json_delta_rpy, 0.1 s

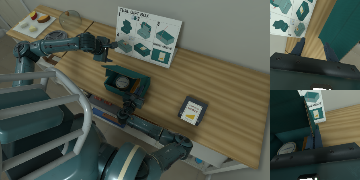R 477 -66 965, 99 -4 -17, -4 -100 0, 2. L 521 117 1126, 52 -4 -85, -85 -15 -51, 58. Base. Camera 55 -288 1778, 42 27 -87, 41 -91 -8

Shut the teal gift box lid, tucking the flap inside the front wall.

{"right": {"grip": 0.00}, "left": {"position": {"x": -5.4, "y": -19.2, "z": -1.8}, "rotation": {"roll": 1.7, "pitch": 2.7, "yaw": -3.0}}}
